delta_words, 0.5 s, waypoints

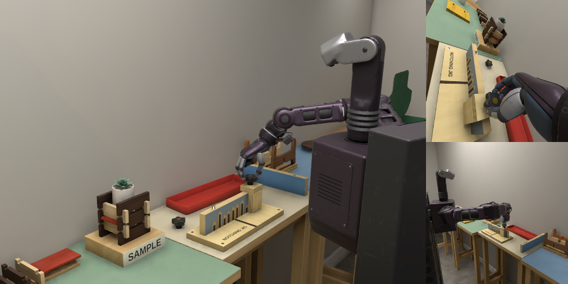R 121 516 1424, 0 100 0, -99 0 -15, 25, tips 14 23 104, 21 63 105, 3 58 105, -8 35 48, -18 34 43. Base. Camera 641, 0 28 96, 100 -1 0

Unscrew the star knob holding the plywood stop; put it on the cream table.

R left 11 near 1 tipaway 0 open 18t498488499i499503500m502508501r500499506l500499503 B500500500
